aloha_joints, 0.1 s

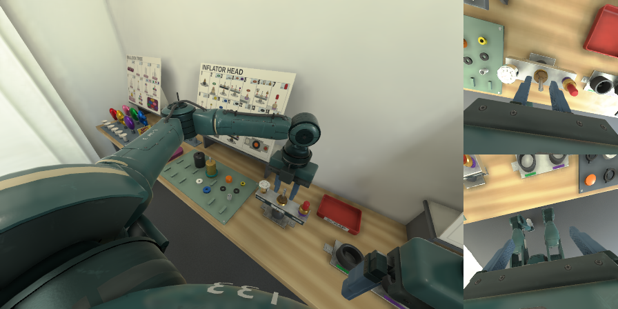R joints 98 33 -71 138 112 -100 108, 243 -99 215, 0 0 -100, 0 -100 0, 110. L joints 88 35 -86 105 89 -93 70, 438 114 118, 0 0 -100, 0 -100 0, 37. Torso joints 311. Base. Camera 98 53 488, 63 49 -60, 61 -79 0
[1.535, 0.606, -1.508, 1.826, 1.555, -1.616, 1.216, 0.33, 1.706, 0.584, -1.241, 2.412, 1.952, -1.749, 1.883, 1.00, 0.311, 0.000, 0.000, 0.000]

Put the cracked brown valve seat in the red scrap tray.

[1.500, 0.609, -1.525, 1.828, 1.517, -1.585, 1.214, 0.33, 1.706, 0.584, -1.240, 2.413, 1.953, -1.749, 1.883, 1.00, 0.311, 0.000, 0.000, 0.000]
